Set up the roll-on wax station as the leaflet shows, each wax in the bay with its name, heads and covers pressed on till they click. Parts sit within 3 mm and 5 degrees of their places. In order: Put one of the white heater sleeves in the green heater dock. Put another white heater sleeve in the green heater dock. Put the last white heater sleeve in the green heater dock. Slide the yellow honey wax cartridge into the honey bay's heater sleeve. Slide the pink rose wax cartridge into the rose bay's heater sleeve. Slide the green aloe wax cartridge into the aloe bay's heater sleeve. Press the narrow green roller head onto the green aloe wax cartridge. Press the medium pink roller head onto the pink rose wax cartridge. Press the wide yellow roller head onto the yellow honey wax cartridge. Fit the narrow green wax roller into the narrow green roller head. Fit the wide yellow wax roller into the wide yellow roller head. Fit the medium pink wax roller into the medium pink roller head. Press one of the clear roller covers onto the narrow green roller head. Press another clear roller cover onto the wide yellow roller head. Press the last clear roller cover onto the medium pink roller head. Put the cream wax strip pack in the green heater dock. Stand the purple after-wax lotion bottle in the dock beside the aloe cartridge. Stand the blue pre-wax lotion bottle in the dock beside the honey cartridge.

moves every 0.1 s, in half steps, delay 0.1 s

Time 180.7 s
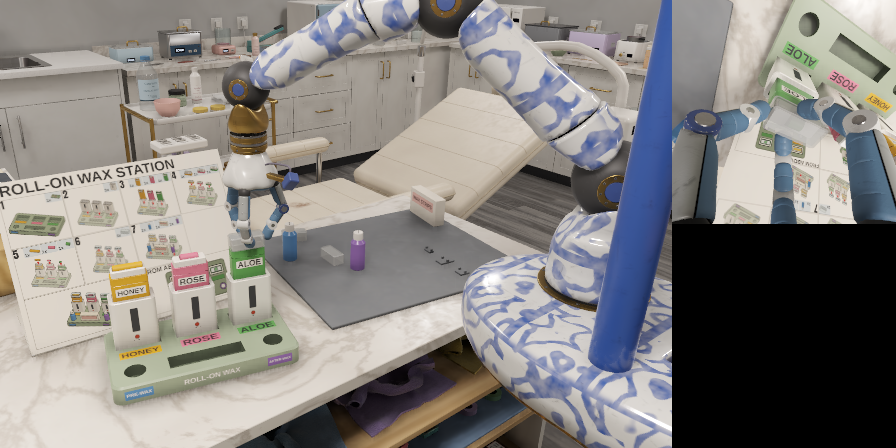C523 R465604486499600500407499463029t500477646i520511646m481510646e538510470

R500516500e493504495
R500514500e494504493
hold
hold
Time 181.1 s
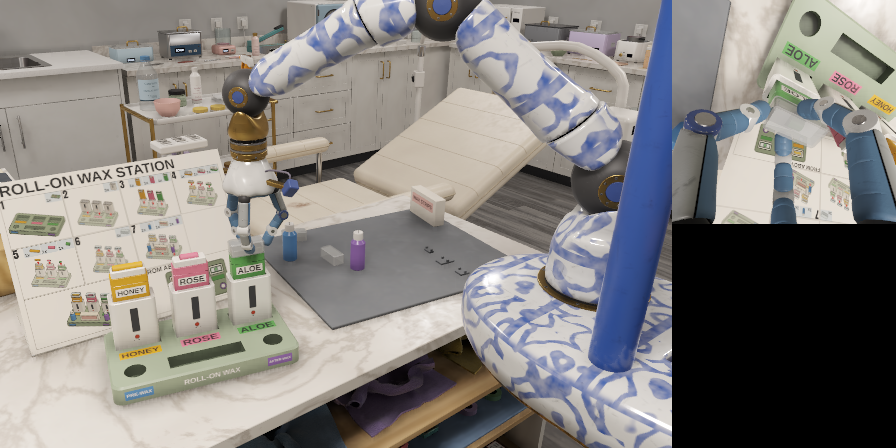C523 R465608486499600500407499463029t500477646i520511646m481510646e537511469

R502500501
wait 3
Rt500504498i494497497m507497497
Rt500501499i498499499m502499499
Rt500499500i501500500m499500500
Rt500499500i501501500m499501500
Rt500498500i501501500m499501500
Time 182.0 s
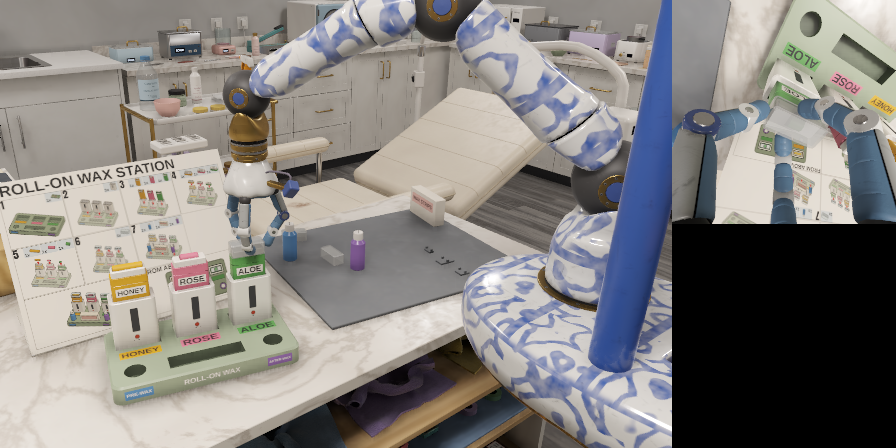C523 R465608486499600500407499463032t500476646i522511646m479511646e537511469

Rt500497500i502501500m498501500
Rt500494500i505503500m493504500
Ri505504500m494505500
Rt500496501m495504500
hold
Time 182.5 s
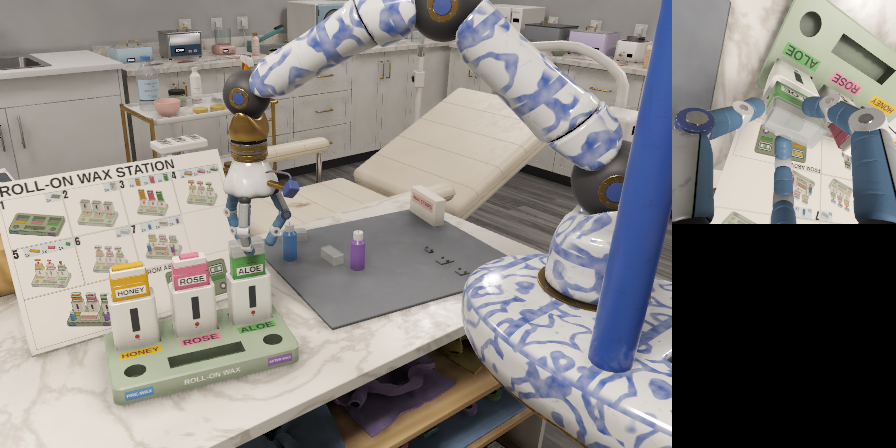C523 R465608486499600500407499463044t500470646i526514646m474515646e537511469

hold
Rt500499500
Ri500500501
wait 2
R501474503t500498500i502501500m498501500
R501450512500502500500
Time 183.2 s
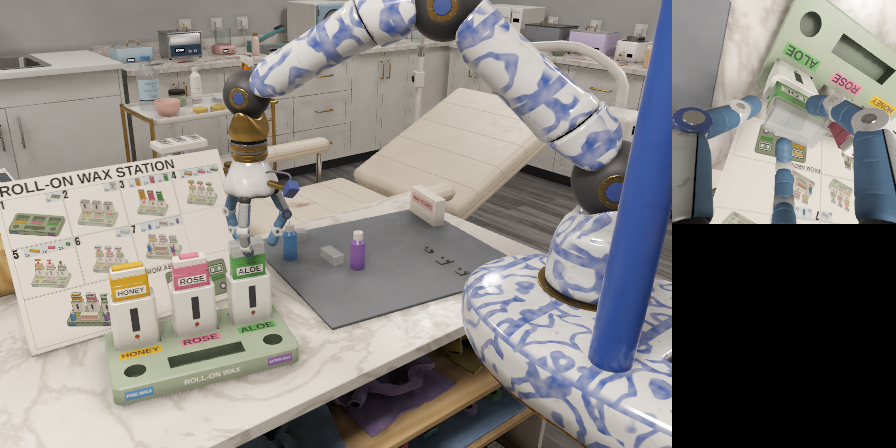C523 R465607486499600500407499463048t500468647i528516647m472516647e537511469

R507444543501504503500t500498500m498501500
R512454573504506506500i501501500
R515478594503506508500
R517498601503506508500
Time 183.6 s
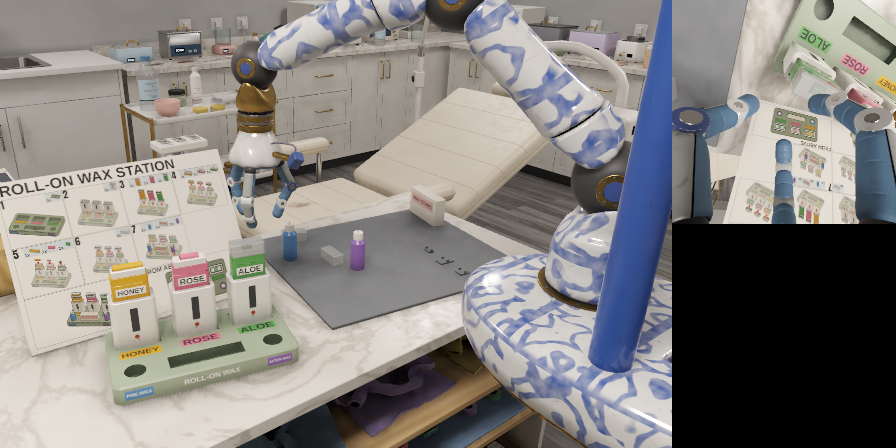C523 R466597497496600501406497465052t500466647i530517647m470517647e541508471

R515514605505506509500
R515520605505508509500
R518522604505508509500
R518524602505506509500
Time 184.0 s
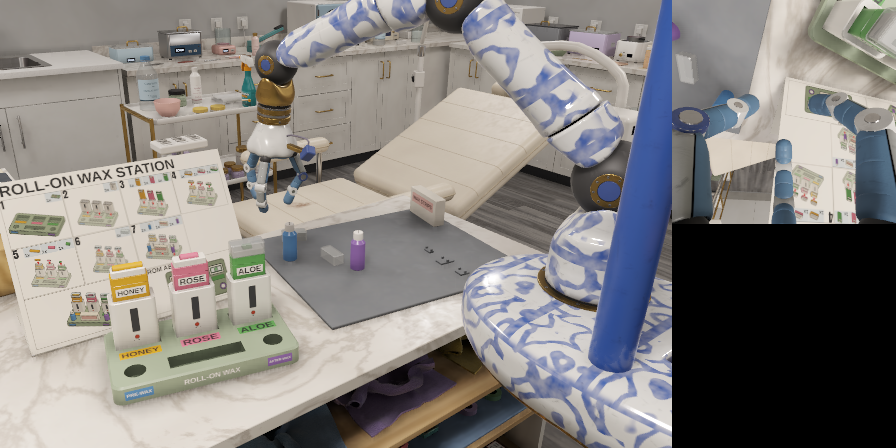C523 R470601522490599505405492471053t500466647i530517647m470517647e543510483

R516522603507506510500
R516522603507508510500
R516522603507508510500
R517524601505506509500
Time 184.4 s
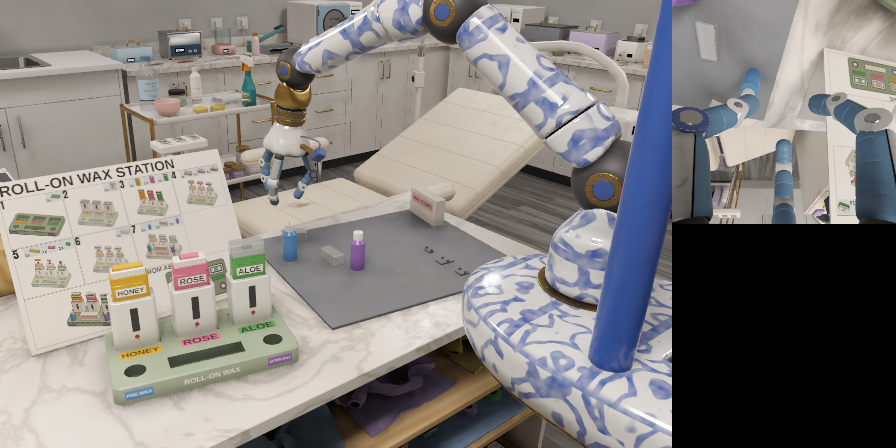C523 R474605544484598509404487475053t500466647i530517647m470517647e545516493

R517524601505506509500
R517524601507508510500
R515530600507508510500
R516540597507506510500
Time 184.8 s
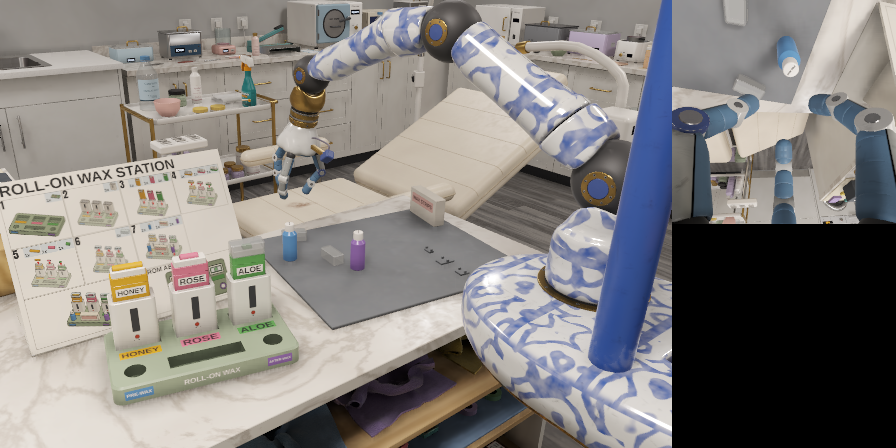C523 R477611566479597513404482479053t500466647i530517647m470517647e546526504

R514556587506506507500
R511570575506506507500
R506584555
R504590535505502504500
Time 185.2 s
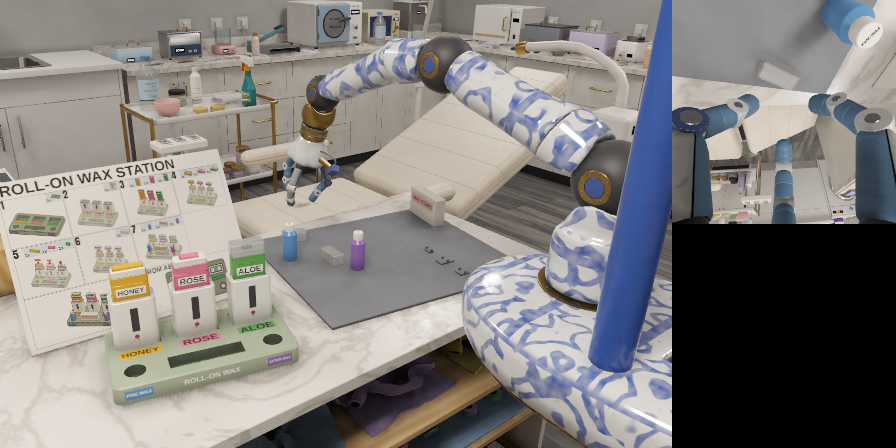C523 R479622581476596517404479482053t500466647i530517647m470517647e546537511

R502580514
R500562504
R500532500
hold
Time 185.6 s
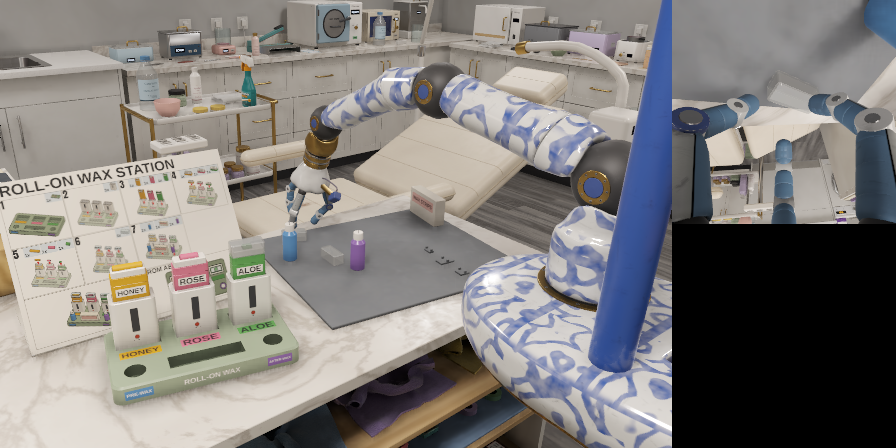C523 R480638584475595518404478482053t500466647i530517647m470517647e546550515

R499500497
hold
hold
hold
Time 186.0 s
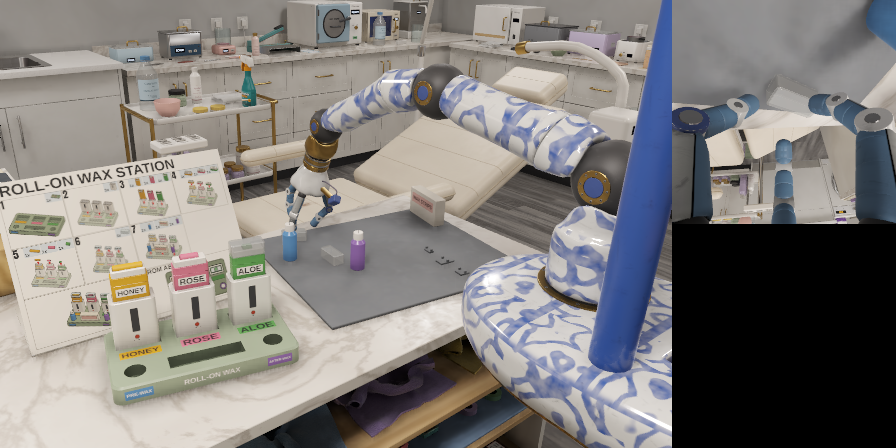C523 R480638584474595519404478482053t500466647i530517647m470517647e545549515

R500514496t500505500i495497500m504498500
R500528491500498500500
R499534493t500505500m504498500
R500528496500498500500t500505500i495497500m504498500
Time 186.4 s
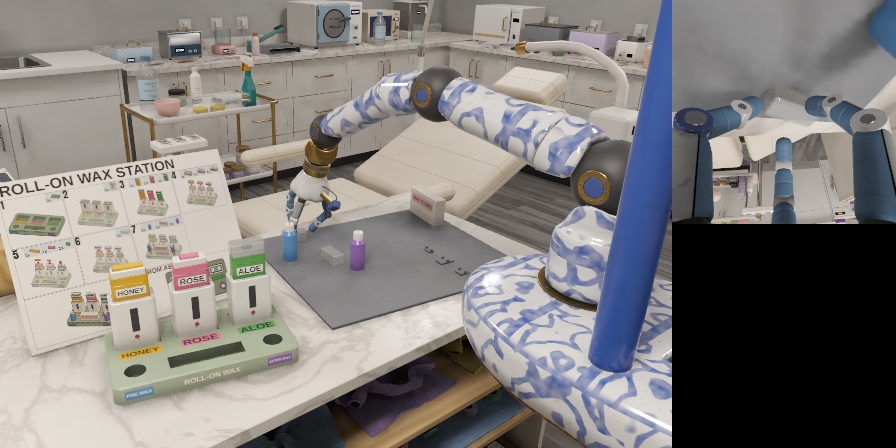C523 R479642583474595518404478481044t500470647i525515647m473515647e545551515

R501518498t500505500i495497500m504498500
Rt500505500i495497500m504498500
Rt500505500i495497500m504498500
Rt500505500i495497500m504498500
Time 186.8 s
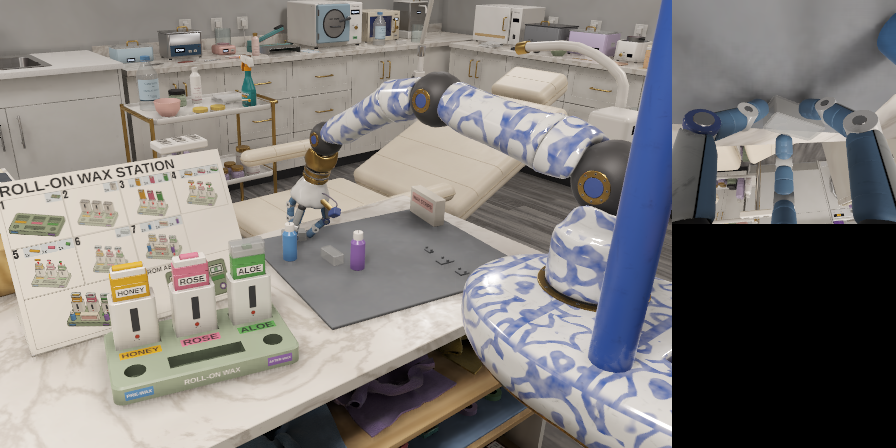C523 R479645582474595518404478480032t500477647i520512647m478513647e545553515

Rt500501500i499499500m501500500
Rt500503498i495497497m505497498
Rt500507497i490494495m509495496
R500496500t500509496i488493494m512493495
R500476500
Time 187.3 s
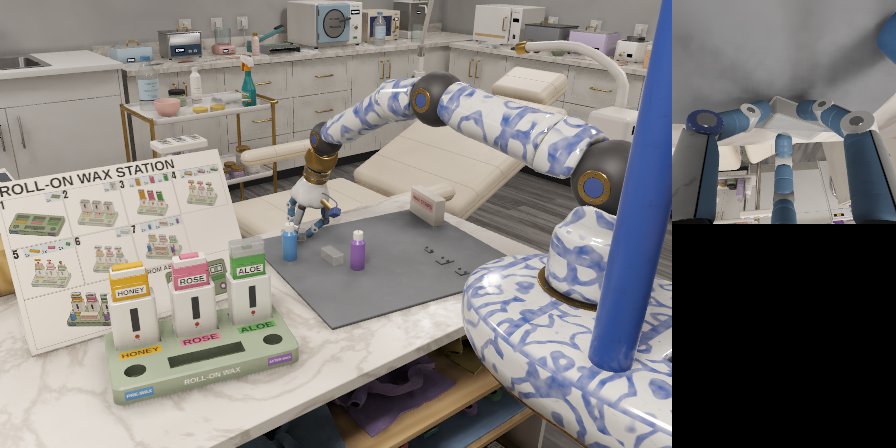C523 R479645582474595518404478480030t500478646i519511647m479512646e545553515

R501452498
R503426497m510495496
R506410492
R515408480
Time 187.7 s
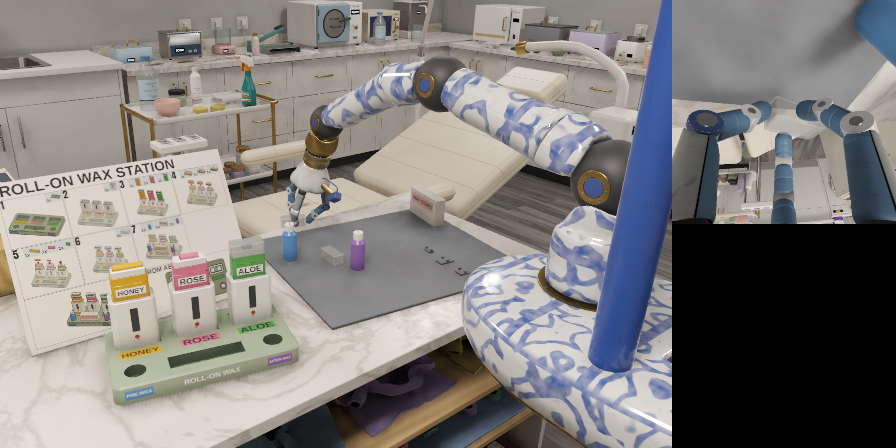C523 R480631582474595518405478481028t500478646i519511646m479511646e547542513

R526414466
R538428449
R548446436
R553468429e532414453
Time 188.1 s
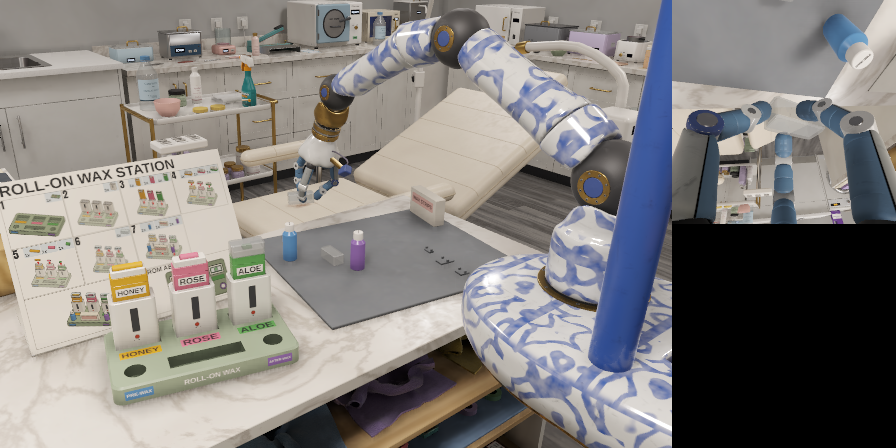C523 R486617574474595519405477480028t500478646i519511646m479511646e551526509

R554482428
R544492439
R535498456
R519502476
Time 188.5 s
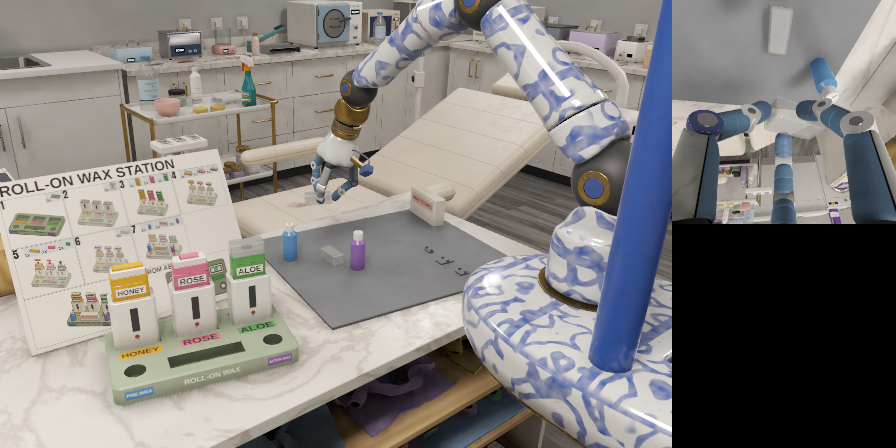C523 R496613560474595519405477480028t500478646i519511646m479511646e558511499

hold
Rm511496495
hold
hold
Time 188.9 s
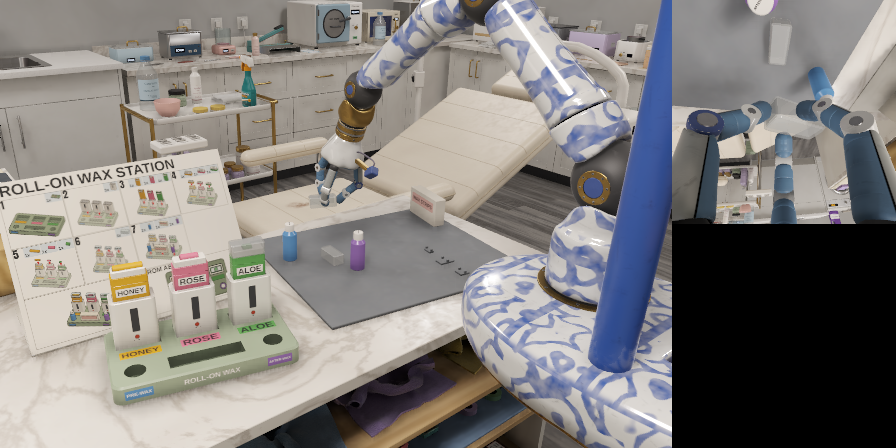C523 R497614558474595518404478481028t500478646i519511646m480512646e559508498

B501508500
B502519500
B503529500
B502529500
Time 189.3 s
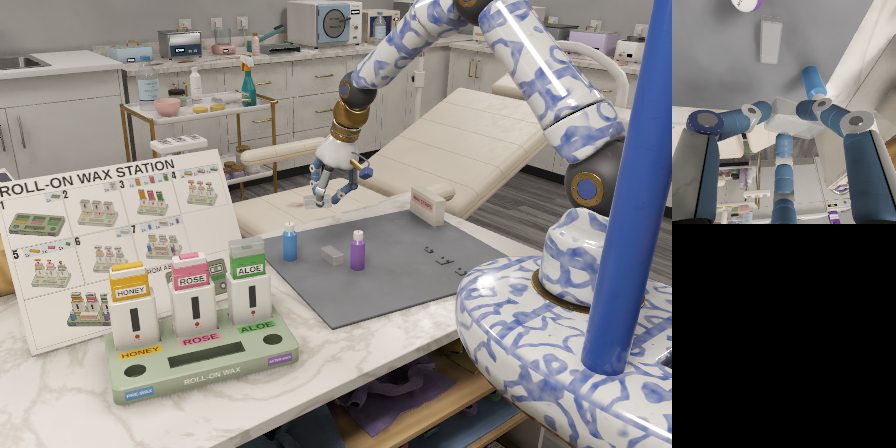C523 R493614556474595518404478481028t500478646i519511646m480512646e556508496

B502522500
hold
hold
hold
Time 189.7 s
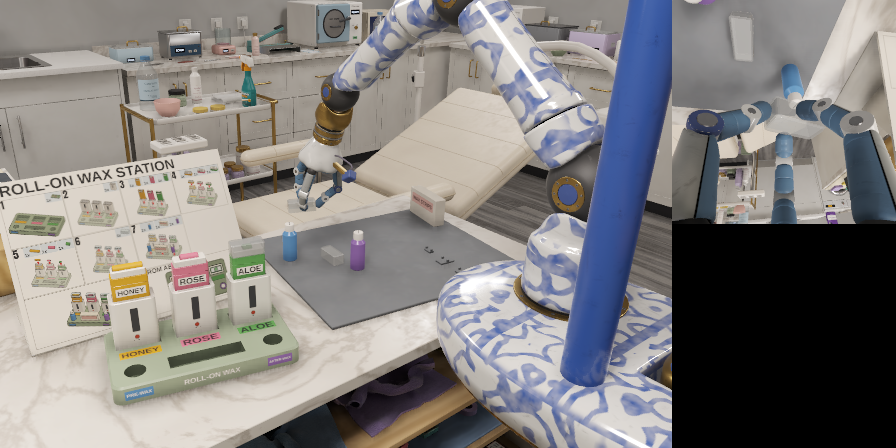C523 R487614552474595518404478481028t500478646i519511646m480512646e549508492

hold
hold
hold
R485494480500498500500
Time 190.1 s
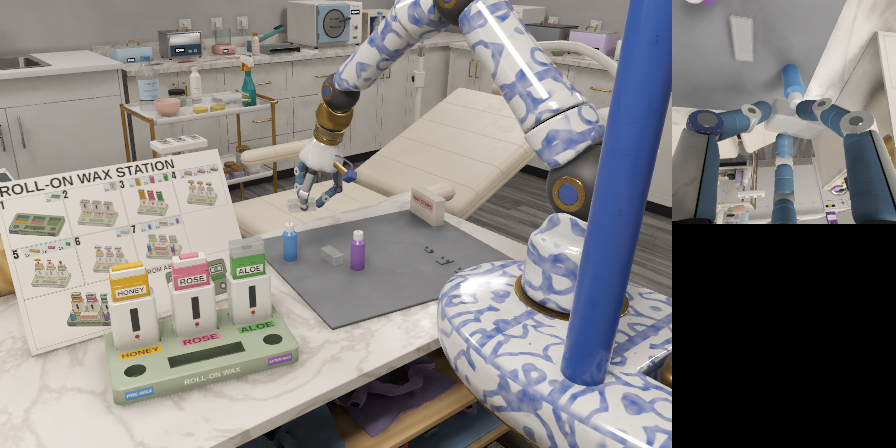C523 R487614552474595518404478481028t500478646i519511646m480512646e549508492

R467488457500496500500
R451480437500496500500
R443478427499494502500
R437478420499494502500
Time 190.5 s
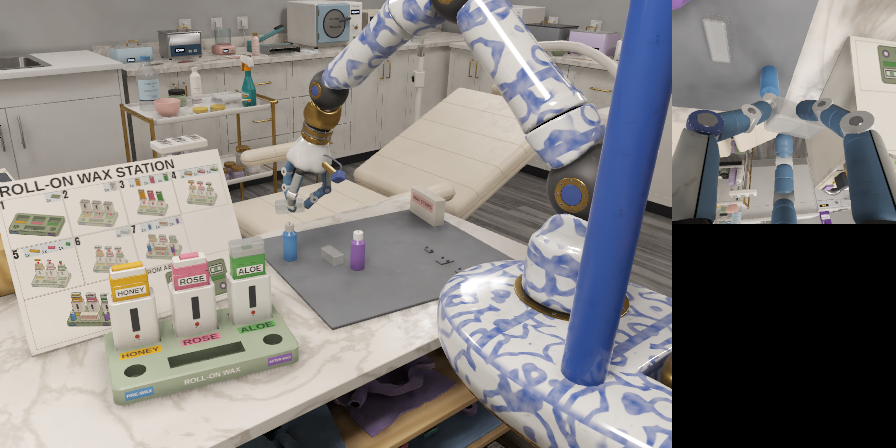C523 R477610540473595517405477477028t500478646i519511646m480512646e545506485

R437476420500494500500
R435476419498494499500
R435476419497494501500
R437476420499494502500
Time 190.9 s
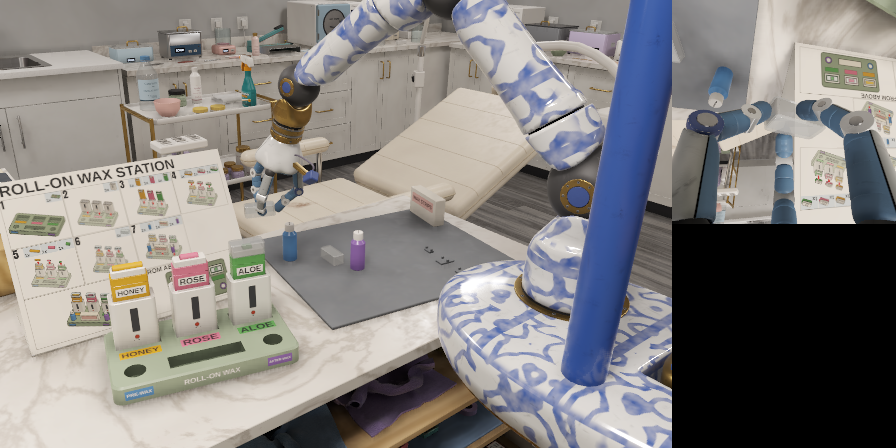C523 R465606525472595516406477474028t500478646i519511646m480512646e541505478

R435476419499492502500
R435476419499492502500
R435478419499494502500
R436476417499494502500
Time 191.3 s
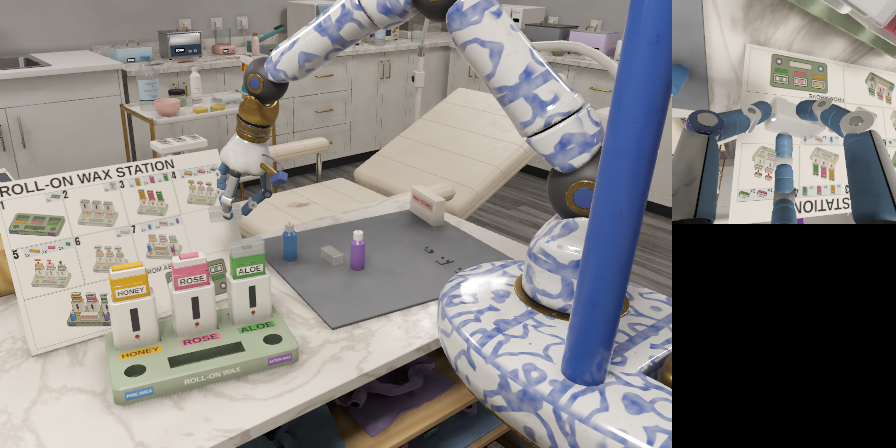C523 R451601508471595514408476469028t500479646i519511646m480512646e536505471

R435476419499494502500
R437476420499492502500
R437476420499492502500
R435478419499494502500
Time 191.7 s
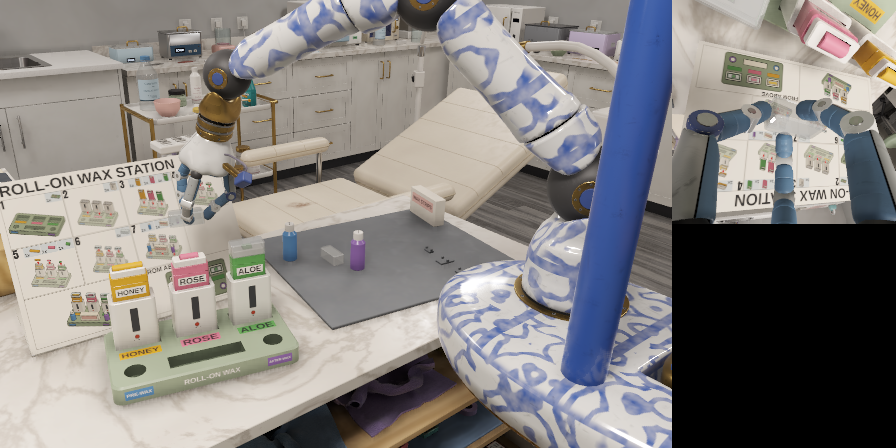C523 R436595489469594511410475464028t500479646i519511646m480512646e529508462

R435480419499494502500
R437486420499494502500
R440494423499494502500
R453510442499494502500
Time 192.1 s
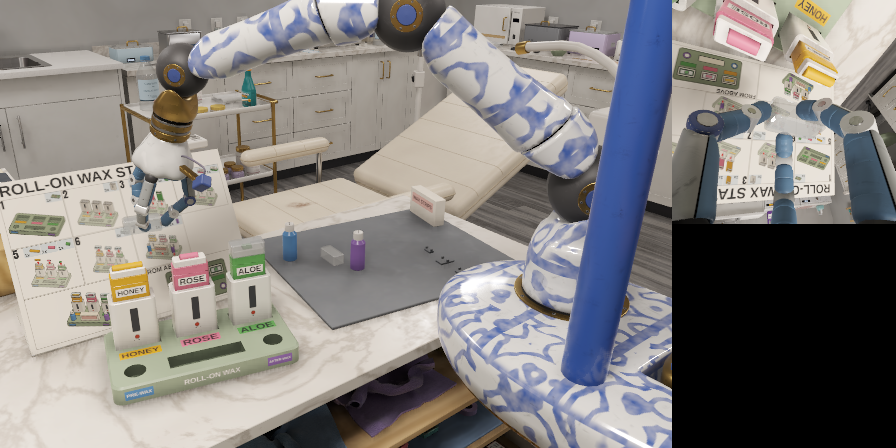C523 R423592472468594510412474461028t500479646i519511646m480512646e521515455

R471522466
R489518486
hold
R500500500
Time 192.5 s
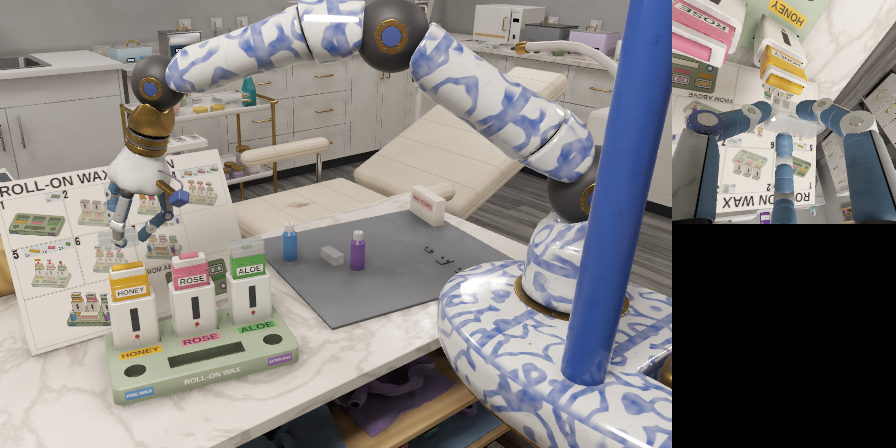C523 R419595467468594509412474460028t500479646i519511646m480512646e518519453

hold
Rt500507498i488494495
R502502501
R512518499
R519536497503500499500
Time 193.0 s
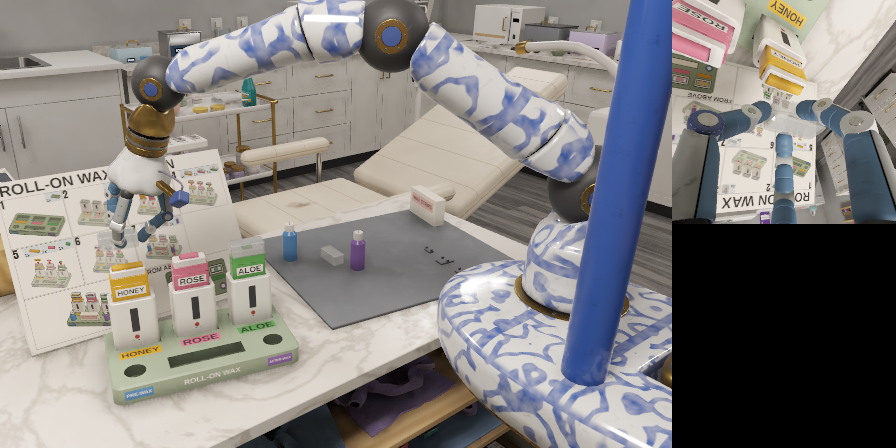C523 R419596467467594509412474460028t500478646i519511647m480512646e518519453

R514538498
R505530498
R500524500
R500518500
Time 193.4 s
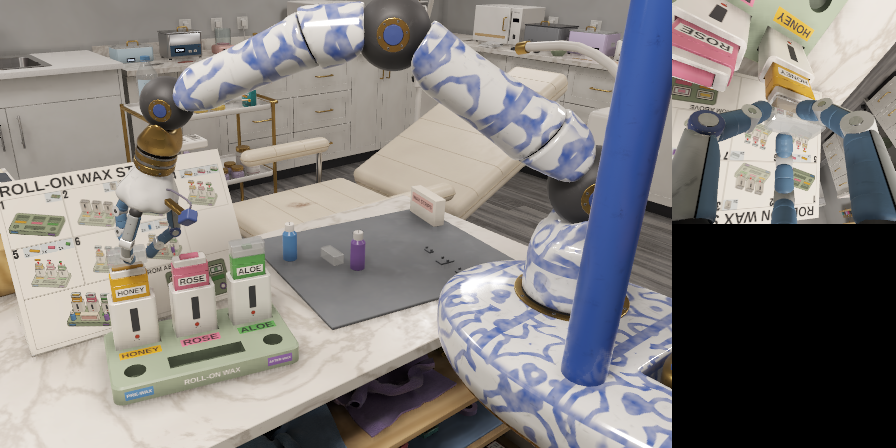C523 R421603467468594510412474459028t500478646i519511647m480512646e518519453

R500516500
R500512500
R500508500
hold
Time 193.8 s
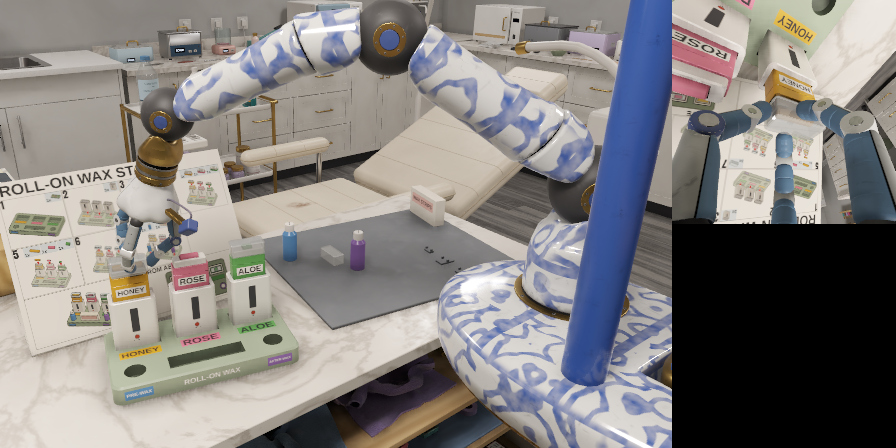C523 R421606467468594510412474459028t500479646i519511647m480512646e517520453

hold
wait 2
R501500498
hold
hold
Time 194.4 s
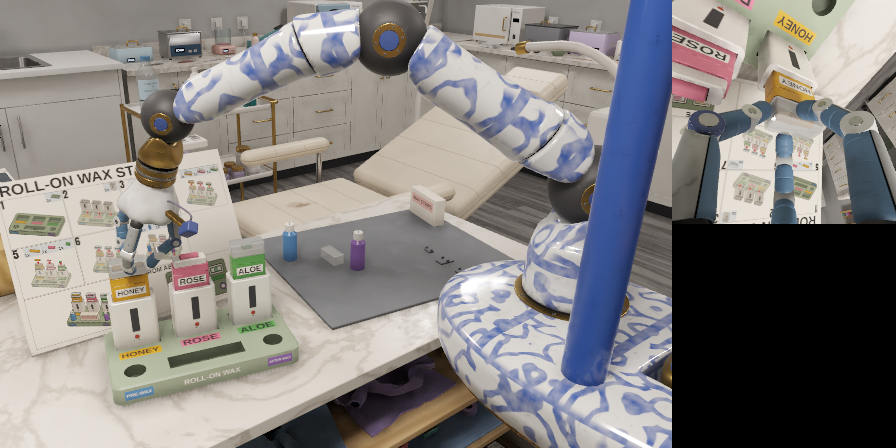C523 R421607467468594510412474459028t500479646i519511647m480512646e517520453

Ri487494494m510496497
hold
hold
Rt500515493i478488487m520490490
R500502500t500525485i467481475m532483478
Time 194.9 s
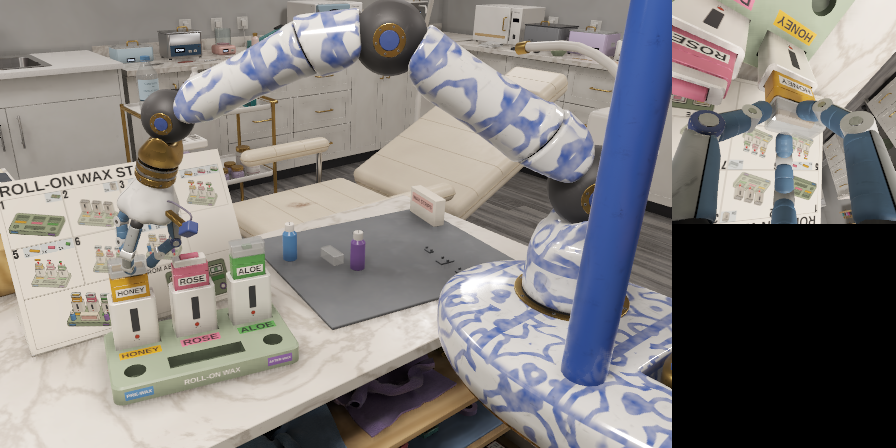C523 R421607467468594510412474459028t500479646i519511647m480512646e517520453

R500508500t500530481i462478467m537480471
R500516500
R500520500i462479467m536481473
R500526500t501527483
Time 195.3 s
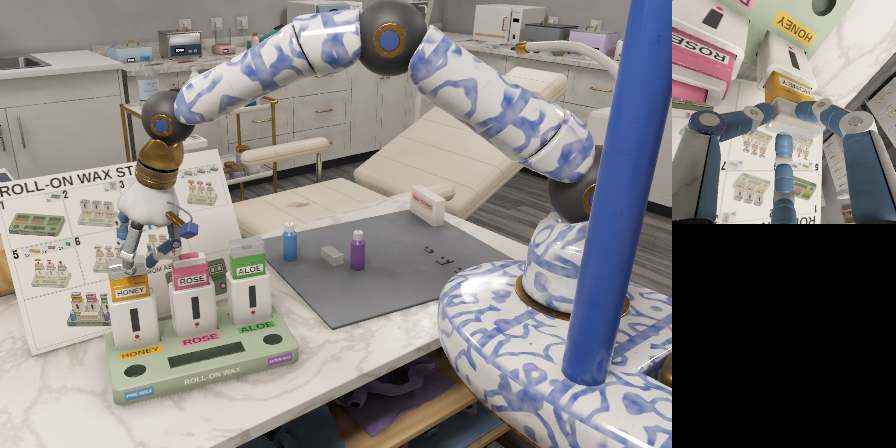C523 R421607466467594510412474459025t500481645i518511646m481511645e517520453

R500532500t500528482i463478469m536479472
R500536500
R498536499
R497532501
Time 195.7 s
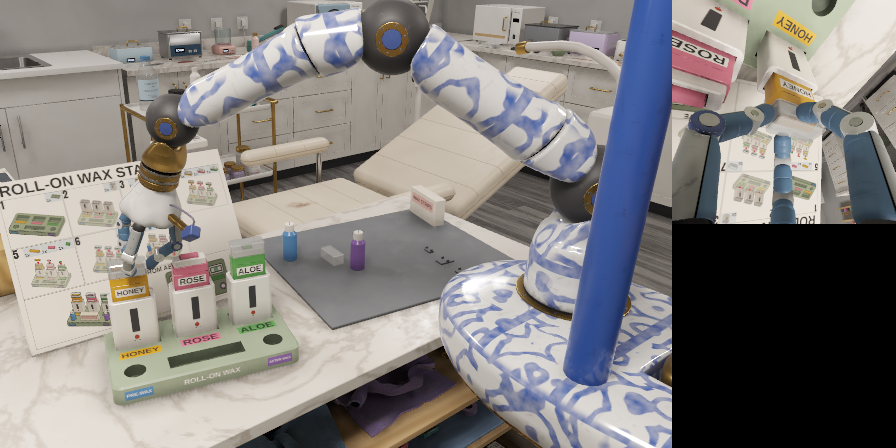C523 R421608466466594510413473459024t500483643i517512646m479508644e517520453

R496516500t500524486m538484473
R496506500
R496506500
R496506500
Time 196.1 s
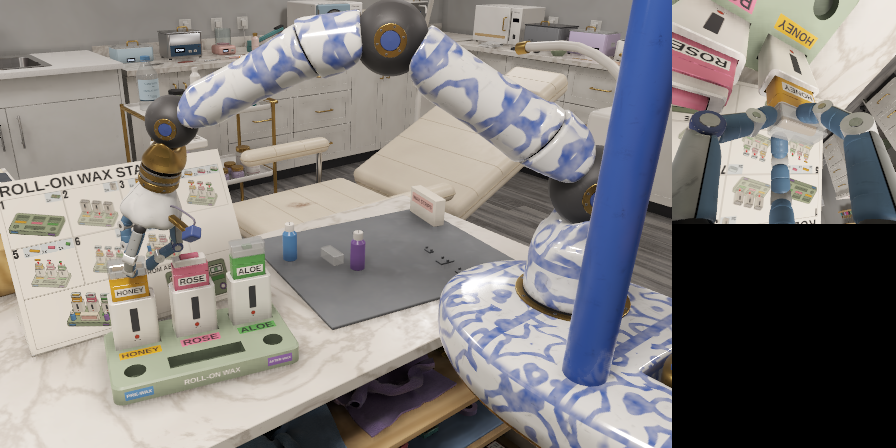C523 R421608466468594509413474459023t500485643i517512646m479507644e517520453

hold
hold
R496504500t500519489i469481477m532487480
R496500500t500514494i475484484m526491487
R496494500t500510496i480487488m521493491
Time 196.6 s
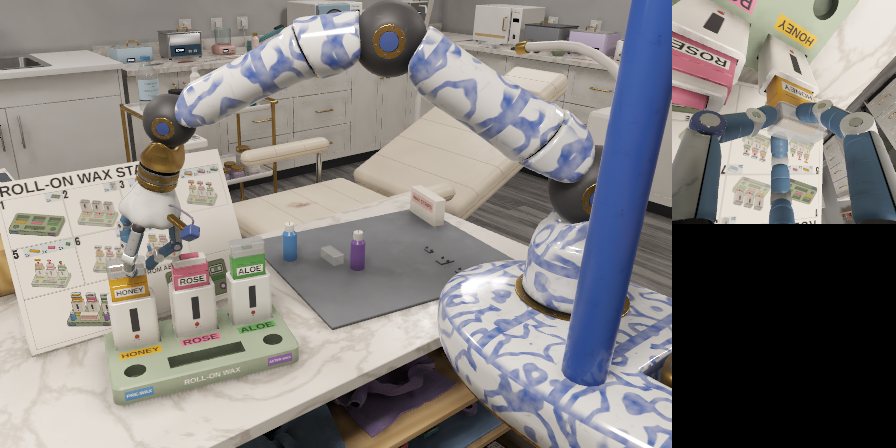C523 R421608466468594510412474459023t500484643i517512646m479507644e517521453

R498486499t500508497i483489491m518495493
R500482500t500507497i485492492m516496494
R500480500t500506498i486493494m513497495
R499486502t500505498i487494494m512496495
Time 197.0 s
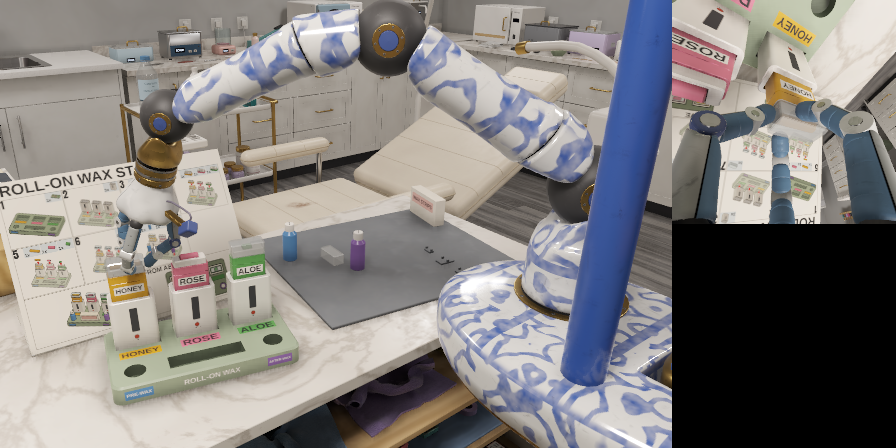C523 R421606466468594510412475459024t500483644i518511646m479508645e517520453

Ri488495495m511497496
Rt500505498i488495495m510497496
Ri489496495m509497496
Rt500504498e499500493
R500506500
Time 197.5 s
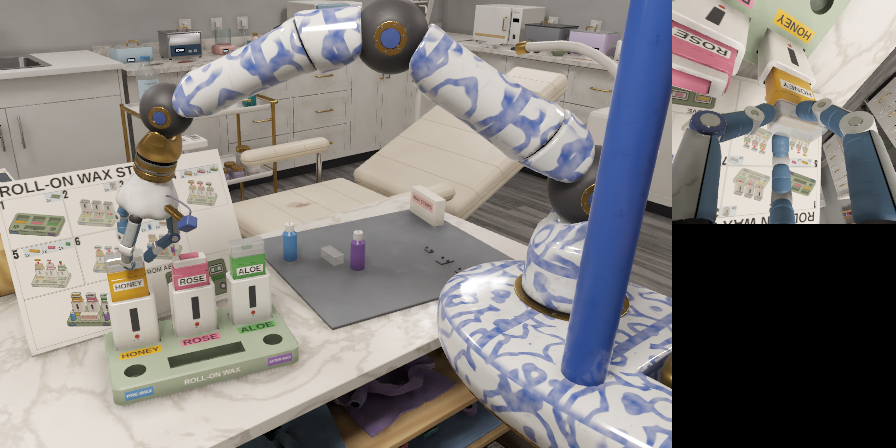C523 R421605466468594510412475459026t500482645i518511647m478508646e517520453

R501514498i490497496m508496497
R500516500
R500512500
hold
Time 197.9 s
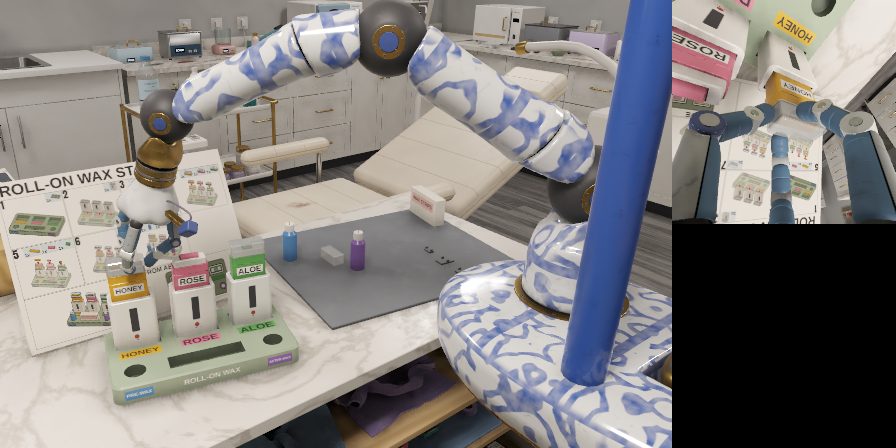C523 R421607466468594510412475459026t500482644i518511647m478508646e517521452

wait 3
R500502500t500503499i493497497m506497498
Rt500501499i498499499m502499499
Rt500499500i501500500m499500500
Rt500499500i501501500m499501500
Rt500498500i502501500m499501500
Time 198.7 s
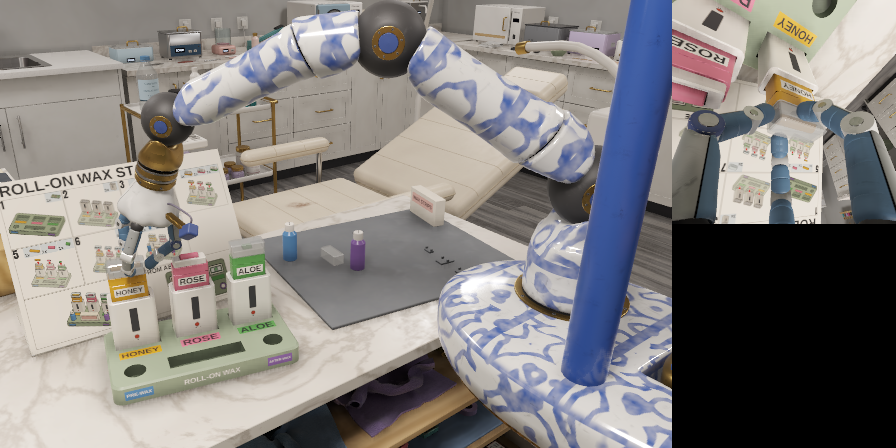C523 R421608466468594510412475459028t500481644i519512647m476508646e517521452

Rt500497500i502502500m498501500
Rt500493501i506504500m496504500
Rt500488501i508504500m494507500
Rt500487502m497506500
Rt500493501
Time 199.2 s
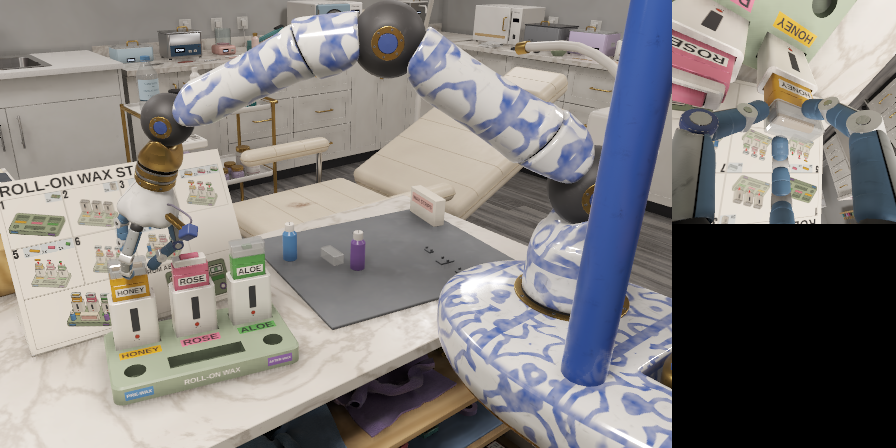C523 R421608466468594510412475459044t500471645i525516647m472513646e517521452

Rt500498501m501502501
hold
hold
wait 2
R502472501t500499500i501500500m499501500
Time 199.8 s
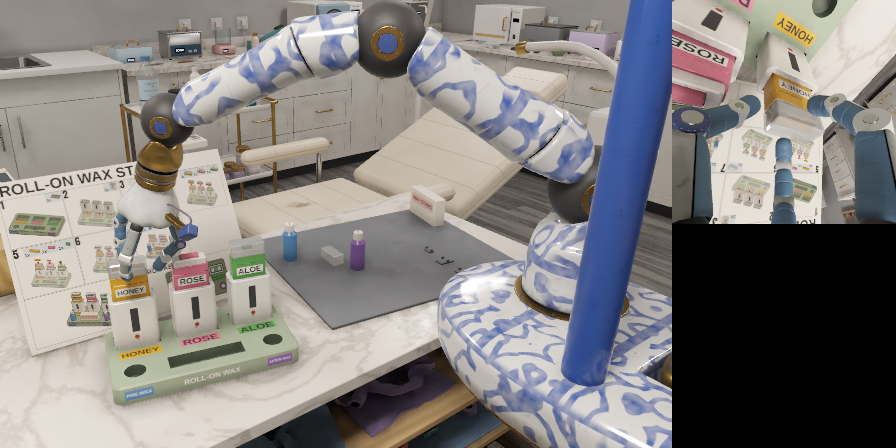C523 R421608466468594510412474459049t500467647i528517647m472516647e517521452

R506446507500502500500
R523430523499510497500
R540434544500520496500
R555460559499530493500
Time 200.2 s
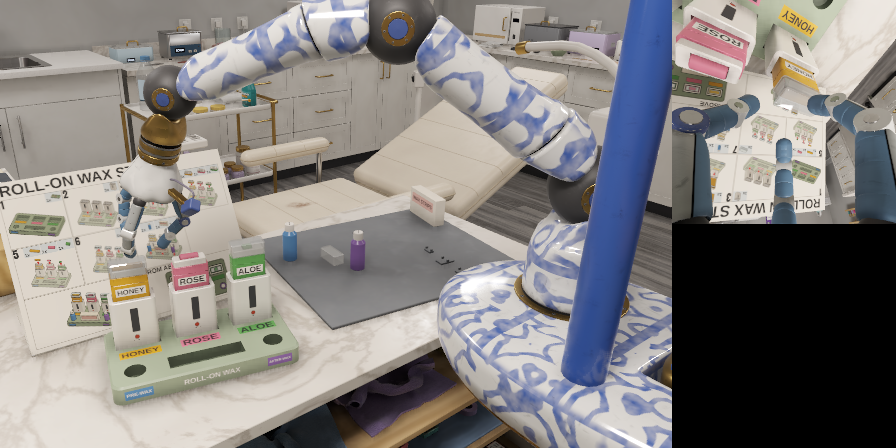C523 R425596471470595512409475466051t500466647i529517647m471517647e522514453

R565490570499536493500
R569516576500538491500
R573528578500538491500
R571532577497538492500
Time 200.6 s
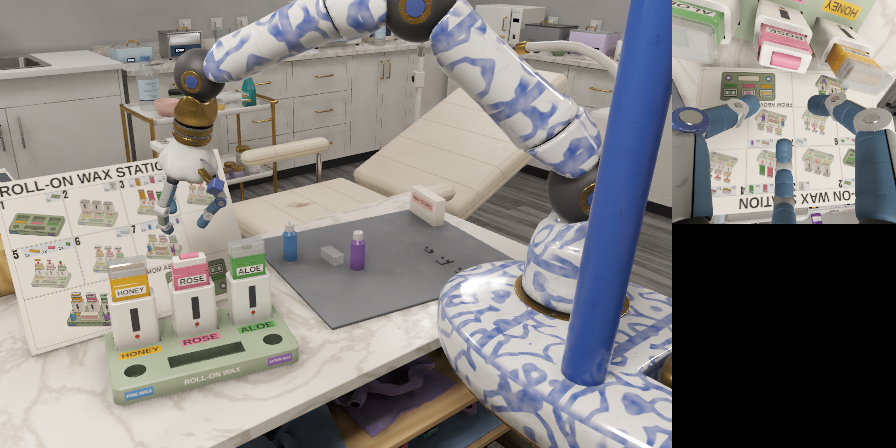C523 R440597487479596518402480491051t500466647i529517647m471517647e527509455

R571532577497538492500
R569532576497538492500
R570532575497536492500
R570534575497536492500
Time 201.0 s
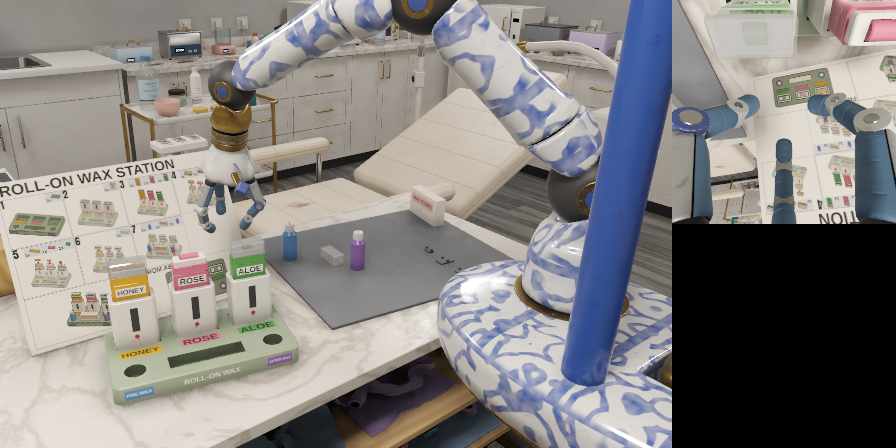C523 R453603501487597519403484515051t500466647i529517647m471517647e528508459

R571534577496538494500
R569534576496538494500
R569532576496536494500
R571534577493536495500
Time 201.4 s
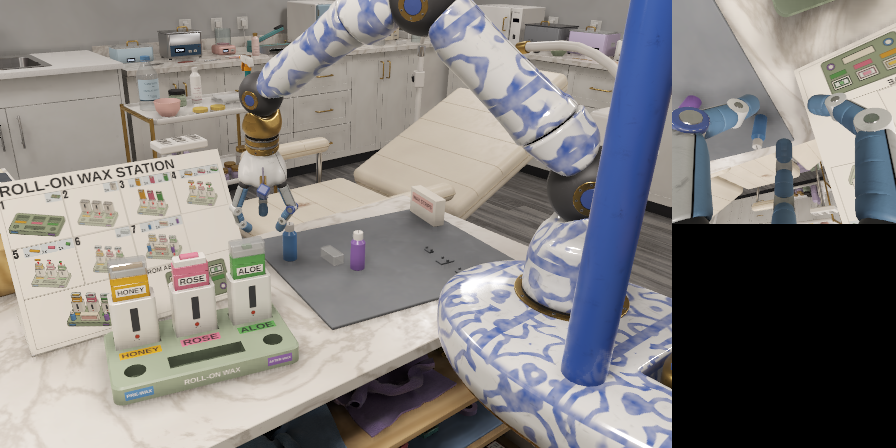C523 R468610517497598519410489542051t500466647i529517647m471517647e529509465

R569532576493538495500e496520538
R569532576495538496500
R570534575495536496500
R571538577493536497500
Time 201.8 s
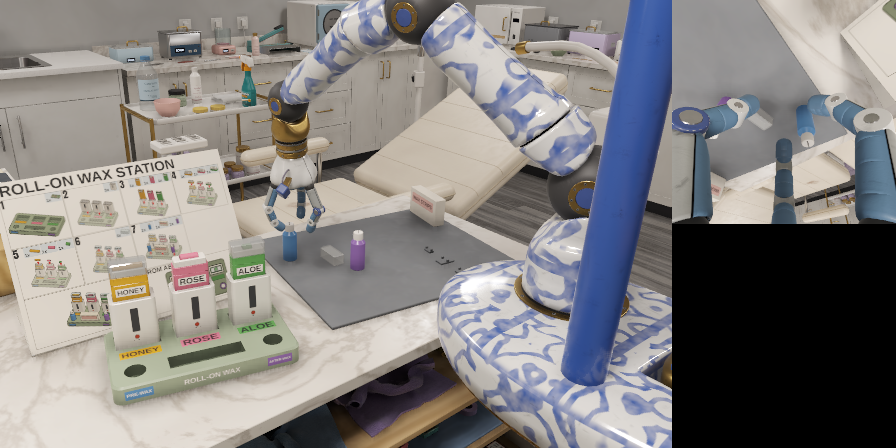C523 R483618533504599514424494565051t500466647i529517647m471517647e529513474

R567544576493536497500
R561554566495532498500
R554564556496528498500
R536562538498518499500
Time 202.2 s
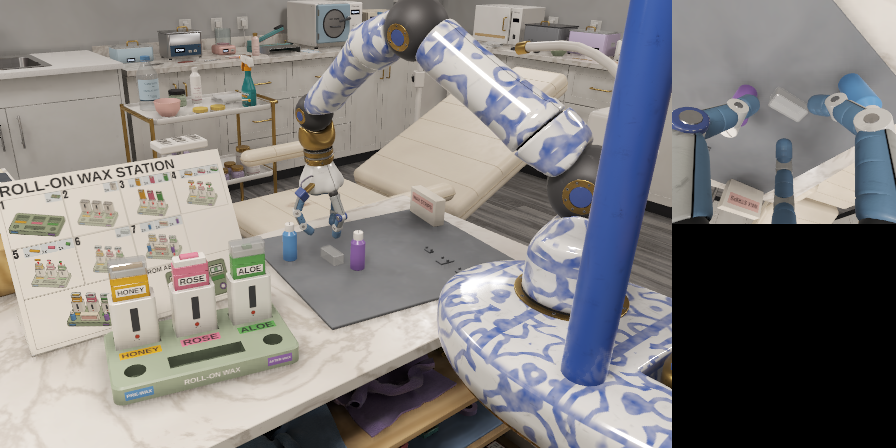C523 R498630549509599506444500583051t500466647i529517647m471517647e530523488

R517552516500508500500
R505530502
R502510501
R500500500
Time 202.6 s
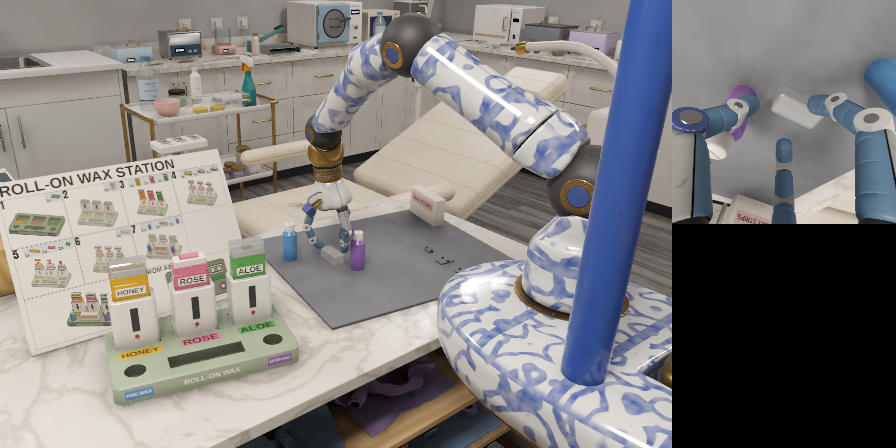C523 R500637551510599506447500585051t500466647i529517647m471517647e529527491

hold
hold
hold
R500500504
R499502508500498500500
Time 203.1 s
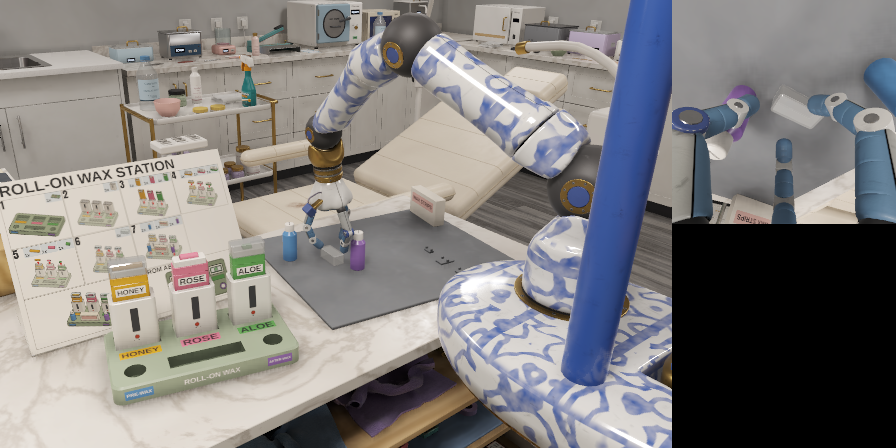C523 R500637551509599506447500585051t500466647i529517647m471517647e529527491

R499502508
hold
hold
hold
R500514500t500505500i496497500m505497500
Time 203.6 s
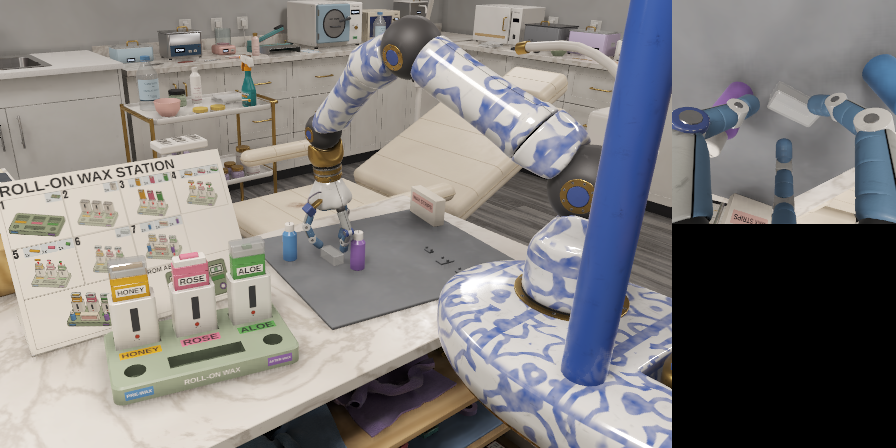C523 R500637552509599506446500584051t500466647i529517647m471517647e529528492

R499530502
R499536502t500505500i496497500m505497500
R500530500t500505500i495498500m505497500
R500516500t500505500i495498500m505497500
